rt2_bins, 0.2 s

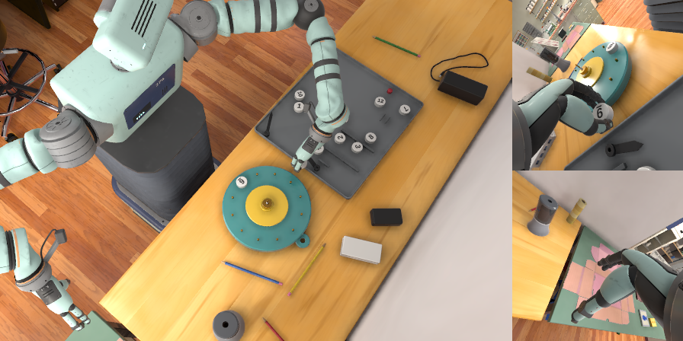R 361 -481 263, 1 0 -100, 94 -34 1, 81, tips 13 -10 103, 18 89 104, 3 90 105. L 520 182 62, 0 0 -100, -1 100 0, 27, tips 13 -20 104, 20 -59 105, 5 -60 105. Base. Camera 718 -310 1198, -23 31 -92, 79 61 1

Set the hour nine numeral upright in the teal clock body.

0 128 128 128 128 128 128 0 128 128 128 128 128 128 128 128 128 131 111 128 128 128 61 217 128 128 128 128 128 128 128 128 128 128 128 128
